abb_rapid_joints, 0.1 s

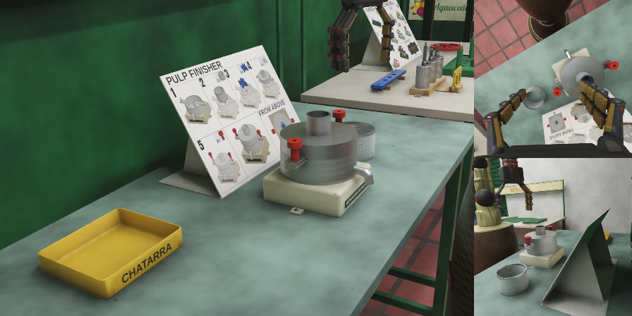R joints 40 -4 23 107 0 54 2, 381 -294 279, -1 0 -100, 67 74 -1, 117. Torso joints 264. Base. Camera 311 825 510, 29 -88 -37, -96 -29 -5
MoveAbsJ [39.9,-4.2,23.1,106.8,-0.3,54.3,2.3], vmax, fine, tool0;
g_MoveTo 116.5;
Set_torso [263.6];
Set_base [0.0,0.0,0.0];

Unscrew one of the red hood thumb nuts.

MoveAbsJ [39.9,-3.2,23.5,106.1,0.1,53.4,28.6], vmax, fine, tool0;
g_MoveTo 76.6;
Set_base [0.1,0.1,0.0];
